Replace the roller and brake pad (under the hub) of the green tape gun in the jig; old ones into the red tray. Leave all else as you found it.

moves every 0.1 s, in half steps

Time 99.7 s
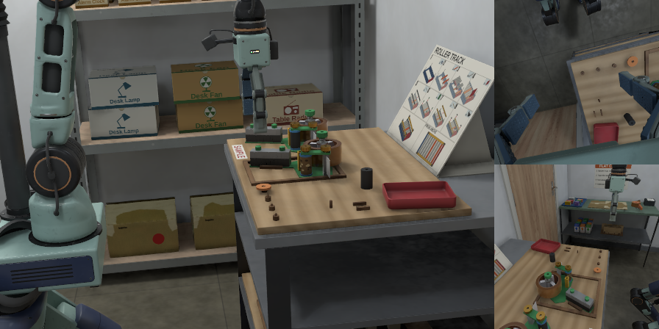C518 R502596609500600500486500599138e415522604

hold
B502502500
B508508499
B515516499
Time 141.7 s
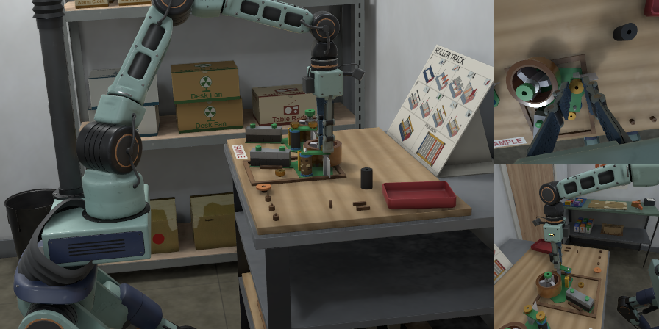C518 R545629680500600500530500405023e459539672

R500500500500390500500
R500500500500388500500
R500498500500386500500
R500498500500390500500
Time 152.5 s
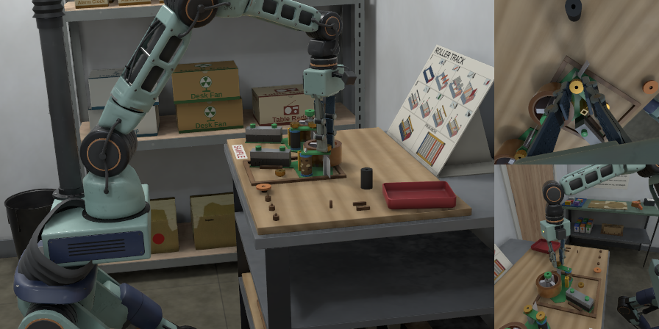C518 R544628680500600500443500418023e473536634

R500500500500388500500
R500500500500388500500
R500500500500390500500
R500500500500402500500
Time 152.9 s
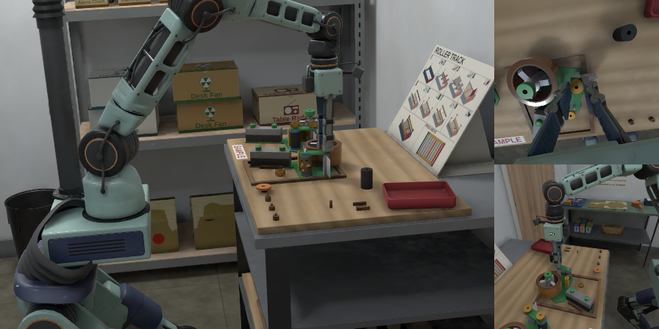C518 R544628680500600500533500406023e476538629

R500500500500444500500
hold
hold
R500500500500500500510
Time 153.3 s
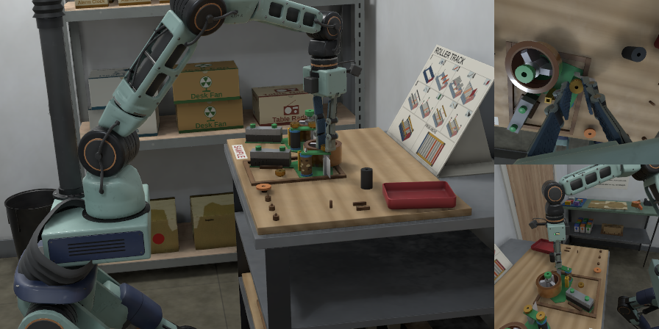C518 R544628680500600500555500417023e476538627

R500500500500500500509
hold
hold
R500500500500502500500
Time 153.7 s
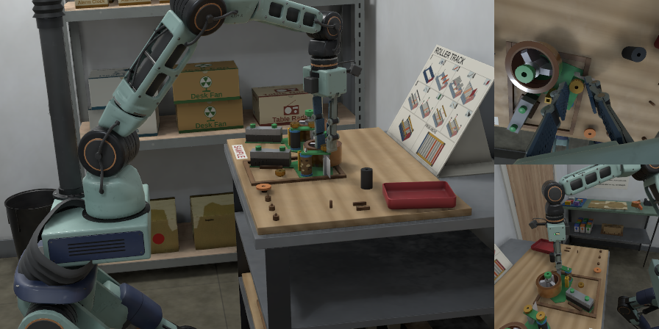C518 R544628680500600500555500417032e476538627

R500500500500534500500
R500500500500578500500
R500500500500604500500
R500500500500612500500
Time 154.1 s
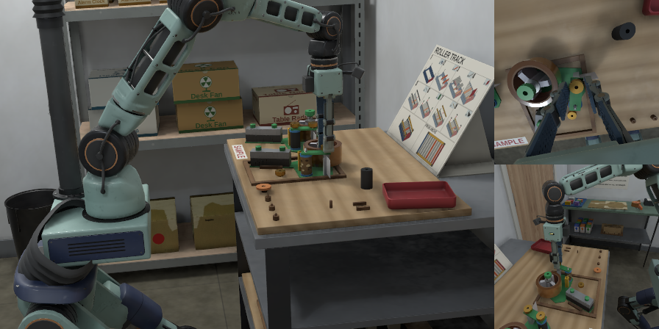C518 R544628680500600500509500400032e475537630

R500500500500610500500
R500500500500610500500
R500500500500612500500
R500500500500612500500
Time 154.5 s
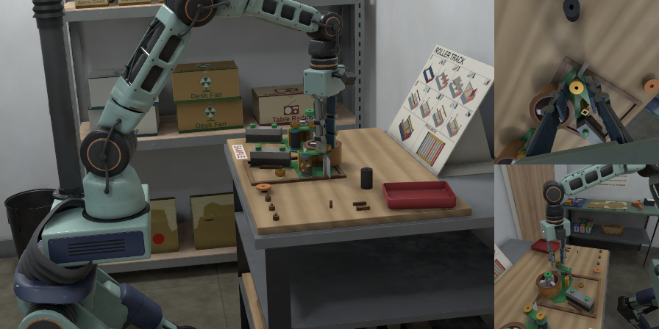C518 R545628680500600500432500426032e472535635

R500500500500610500500
R500500500500612500500
R500500500500610500500
R500500502502610500500
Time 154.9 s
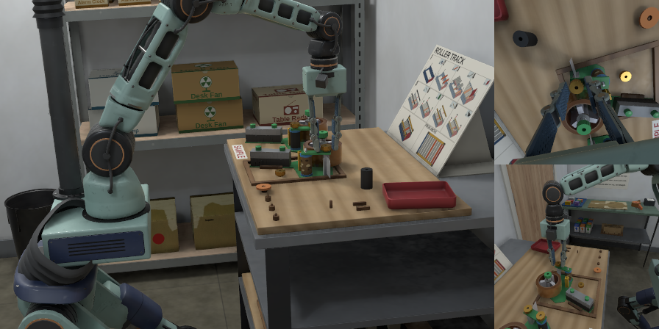C518 R544628680500600500400500500032e470534640

R500500500502612500500
R500500500500610500500
R500500500500612500500
R500500500500612500500
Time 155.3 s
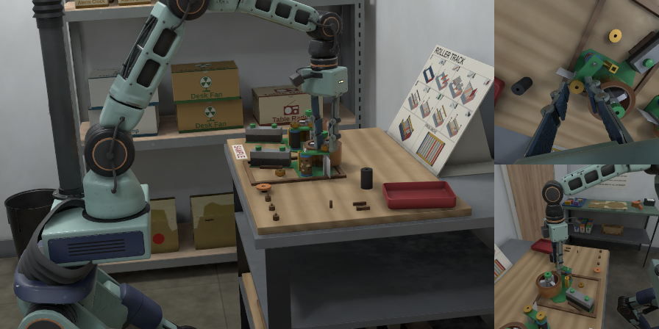C518 R545628680500600500434500575032e468534643

R500500498500610502500
R500500500502610500500
R500500500500612500500
R498498500500610500500
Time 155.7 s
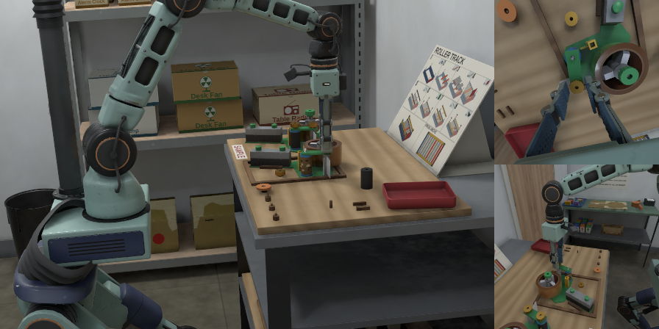C518 R545628680500600500500500600032e466533647

R500500500500612500500
R500500500502612500500
R500500502502612500500
R500500500500612500500
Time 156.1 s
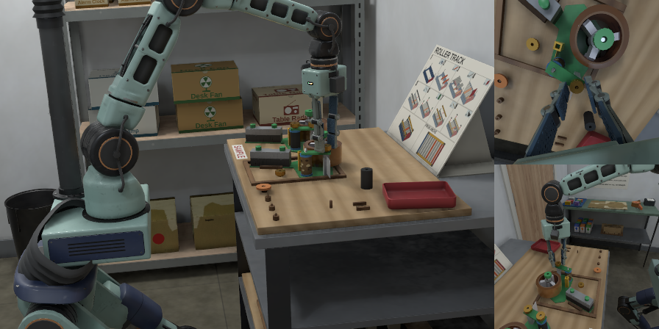C518 R545628680500600500575500567032e465533651

R500500500500610500500
R500500500500612500500
R500500500500610500500
R500500500500610500500
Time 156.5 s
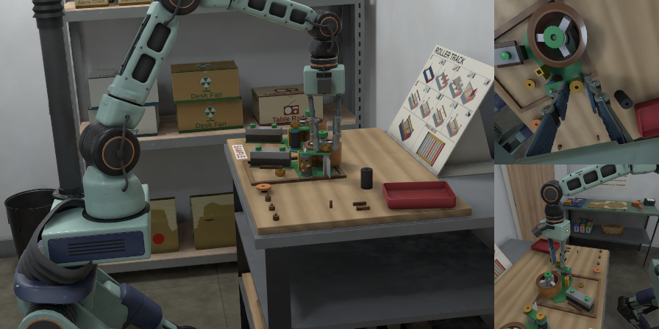C518 R545628680500600500598500479032e464534655

R500500500502610500500
R500500500502608500500
R500500498500576500500
R500502500500534500500
